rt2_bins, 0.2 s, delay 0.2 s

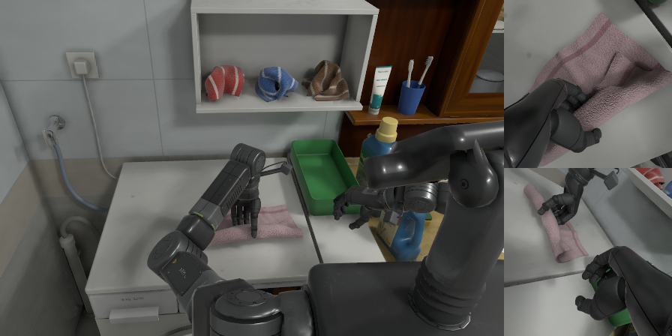R 480 -67 94, 17 19 -97, 65 72 25, 29, tips 15 25 124, 21 68 125, 4 69 125, -13 69 122, -27 71 109. L 497 180 39, -60 -4 -80, -80 -5 60, 34, tips 16 -24 124, 21 -74 125, 4 -73 125, -13 -70 122, -27 -71 109. Base. Camera -252 249 786, 81 -7 -58, -6 -100 3

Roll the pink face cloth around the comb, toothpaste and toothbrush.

0 128 128 128 128 128 128 178 128 128 128 128 128 128 128 128 128 128 128 128 128 128 128 128 128 129 125 148 128 204 128 128 128 128 129 128 128 128 128 128 128 128 128 128 128 128 128 128
